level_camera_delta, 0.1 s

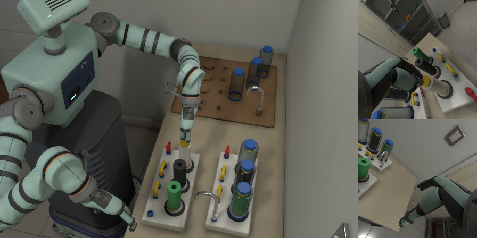R -157 780 385, 0 100 0, 93 0 -38, 81, tips 13 -10 103, 18 89 104, 3 90 105. L 18 891 727, 0 100 0, 4 0 100, 0, tips 13 -36 101, 18 -48 103, 3 -50 104. Base. Camera 1906, 0 74 67, 100 0 0

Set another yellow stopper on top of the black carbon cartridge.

R498499501500500500500 L500492543500498500544t500526504i501479502m500482502 B500500500
